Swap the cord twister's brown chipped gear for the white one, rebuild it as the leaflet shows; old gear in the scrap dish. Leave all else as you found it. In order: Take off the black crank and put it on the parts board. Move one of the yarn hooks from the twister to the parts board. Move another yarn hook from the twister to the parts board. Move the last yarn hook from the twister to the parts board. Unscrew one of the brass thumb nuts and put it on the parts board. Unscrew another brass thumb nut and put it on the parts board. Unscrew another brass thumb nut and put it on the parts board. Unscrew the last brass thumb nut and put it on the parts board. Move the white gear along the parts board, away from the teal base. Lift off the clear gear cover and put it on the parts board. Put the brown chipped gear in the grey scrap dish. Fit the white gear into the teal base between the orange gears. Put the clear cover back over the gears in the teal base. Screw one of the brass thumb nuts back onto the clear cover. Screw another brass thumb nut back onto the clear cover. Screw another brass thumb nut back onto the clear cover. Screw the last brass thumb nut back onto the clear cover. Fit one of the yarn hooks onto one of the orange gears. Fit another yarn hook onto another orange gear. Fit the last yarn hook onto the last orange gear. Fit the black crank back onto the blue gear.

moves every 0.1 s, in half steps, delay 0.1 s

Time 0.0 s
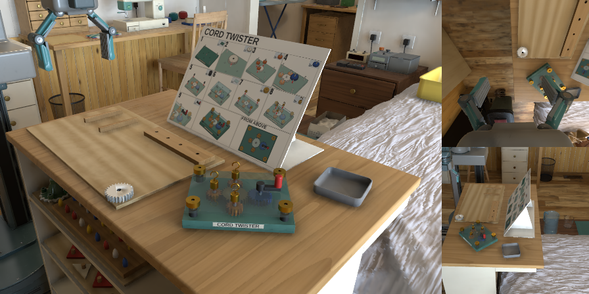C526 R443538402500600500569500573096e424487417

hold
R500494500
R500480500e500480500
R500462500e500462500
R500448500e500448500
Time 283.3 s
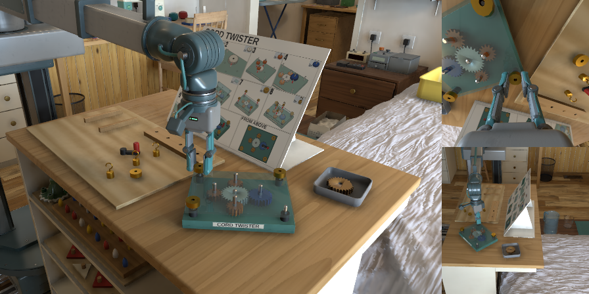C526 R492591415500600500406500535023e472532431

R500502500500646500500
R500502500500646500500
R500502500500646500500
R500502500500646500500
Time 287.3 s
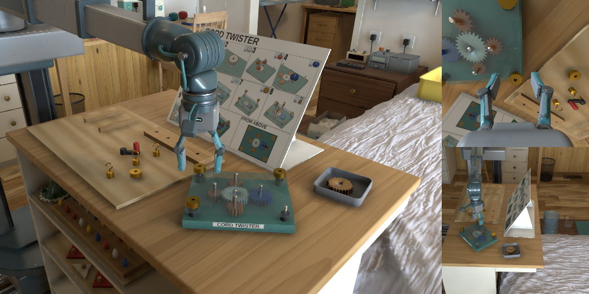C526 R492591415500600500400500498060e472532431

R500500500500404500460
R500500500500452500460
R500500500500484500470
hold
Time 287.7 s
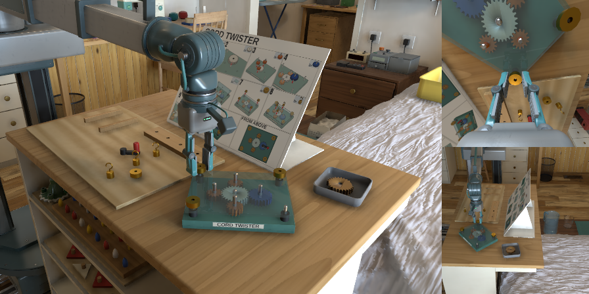C526 R492591415500600500421500439025e472532431

R500500500500500500500
hold
hold
R500502500500550500500
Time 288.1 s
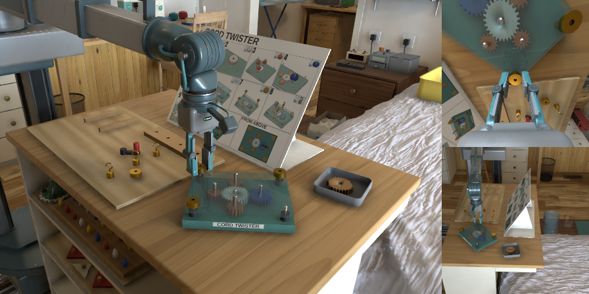C526 R492591415500600500422500437024e472532431

R500502500500600500500
R500502500500634500500
R500502500500644500500
R500502500500646500500
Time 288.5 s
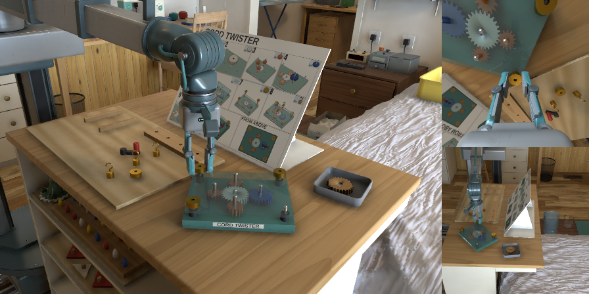C526 R492591415500600500402500480024e472532431

R500502500500646500504
R500502500500646500500
R500502500500646500500
R500502500500646500500
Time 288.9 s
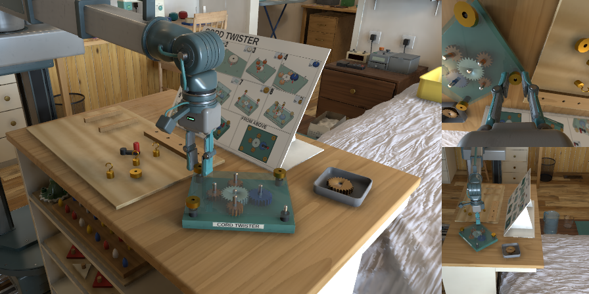C526 R492591415500600500423500564025e472532431

R500502500500646500500
R500502500500646500500
R500502500500646500500
R500502500500646500500
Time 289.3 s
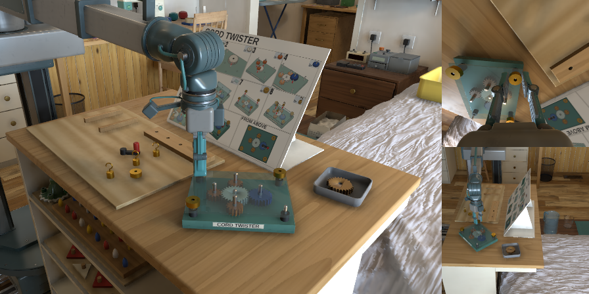C526 R492592415500600500502500600025e472532431

R500502500500646500500
R500502500500644500500
R500502500500644500500
R500502500500646500500
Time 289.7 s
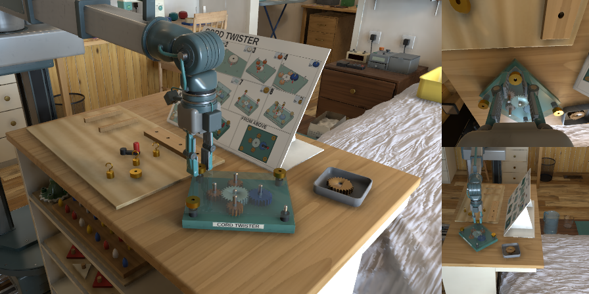C526 R492592415500600500580500561025e472532431

R500502500500646500500
R500502500500646500500
R500502500500646500500
R500502500500646500500
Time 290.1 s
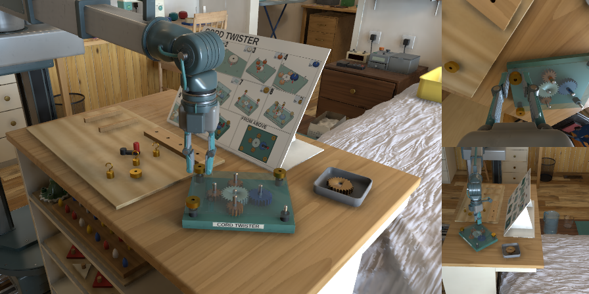C526 R492592415500600500597500476025e472532431

R500502500500646500500
R500502500500646500500
R500502500500630500535
R500502500500546500500
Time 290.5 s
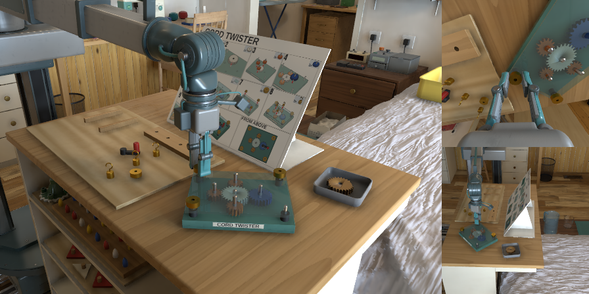C526 R492592415500600500542500409025e472532431

R500502500500452500500
R500500500500386500500
R500498500500360500500
R500498500500356500500
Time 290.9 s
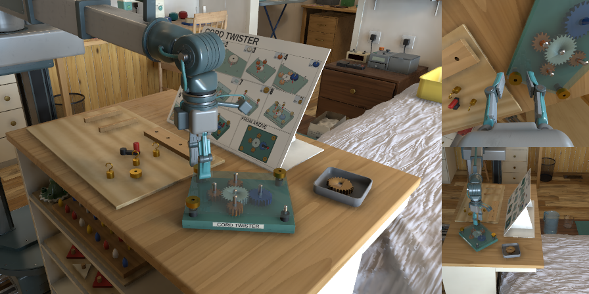C526 R492592415500600500546500411049e472533431

R500500500500354500500
R500500500500354500500
R500500500501354502500
R500500500501354502500
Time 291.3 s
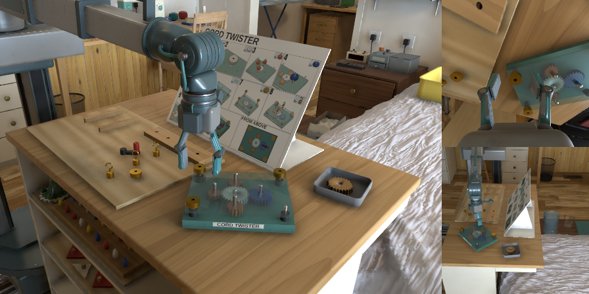C526 R492592415500600500598500480060e472532431

R500500500500354500500
R500500500502354499500
R500500500500356500500
R500500500500356500500
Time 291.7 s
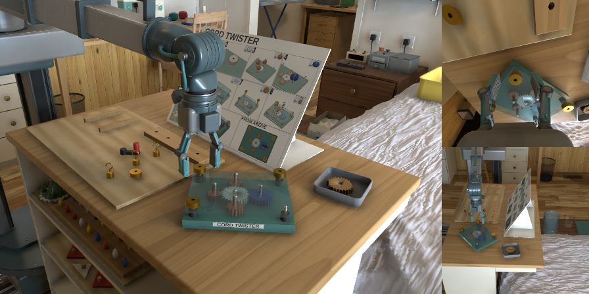C526 R491592415500600500576500564060e472532431

R500500500500354500500
R500500500500354500500
R500500500500354500500
R500500500500354500500
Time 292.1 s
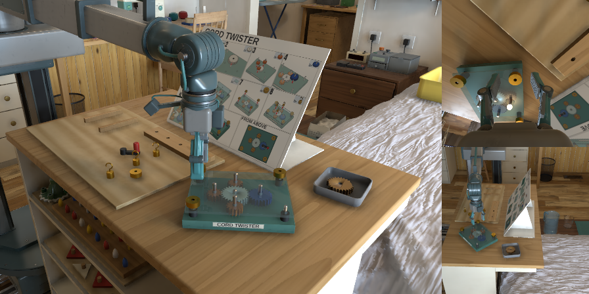C526 R491592415500600500498500600060e472532431

R500500500500354500500
R500500500500354500500
R500500500500356500500
R500500500500356500500
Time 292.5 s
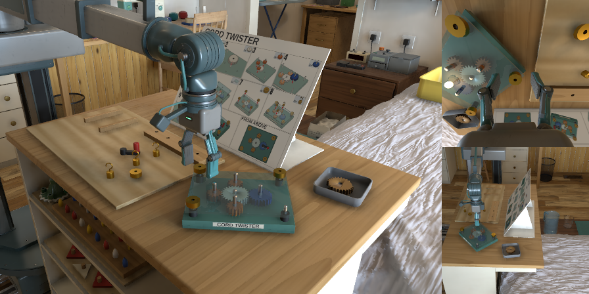C526 R491592415500600500420500560060e472532431

R500500500500354500460
R500500500500354500460
R500500500500362500460
R500500500500404500500
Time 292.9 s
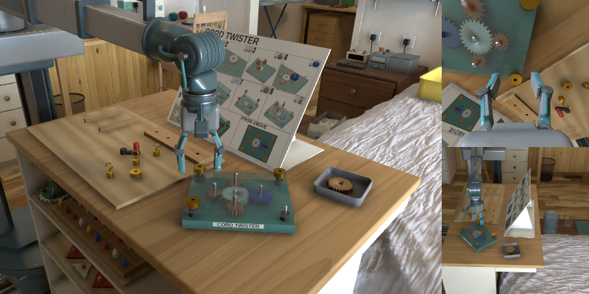C526 R491592415500600500403500475060e472532431

R500500500500452500460
R500500500500486500460
R500500500500498500471
hold
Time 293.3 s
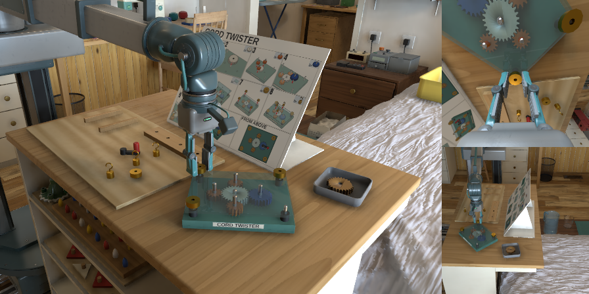C526 R492592415500600500422500438025e472532431

hold
hold
R500500500500550500500
R500500500500600500500
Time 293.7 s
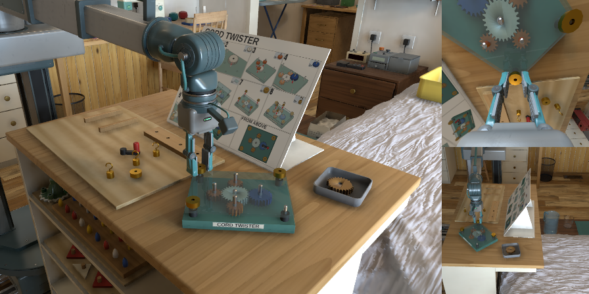C526 R491592415500600500422500438024e472532431

R500500500500634500500
R500500500500642500500
R500502500500644500500
R500502500500646500504
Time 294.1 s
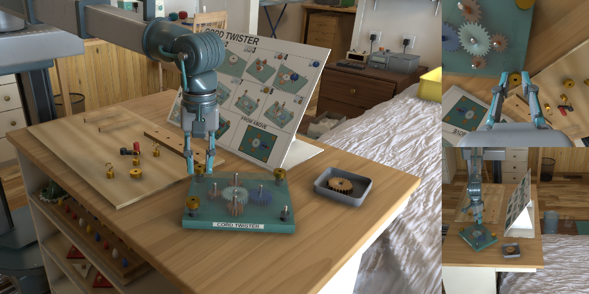C526 R492592415500600500400500502024e472532431

R500500500500646500500
R500500500500646500500
R500500500500646500500
R500500500500646500500
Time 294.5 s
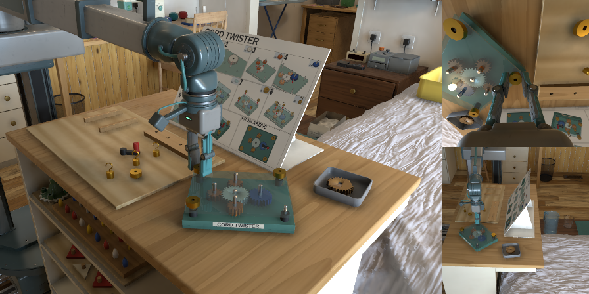C526 R492592415500600500439500580023e472532431

R500500500500646500500
R500500500500646500500
R500500500500646500500
R500500500501646502500
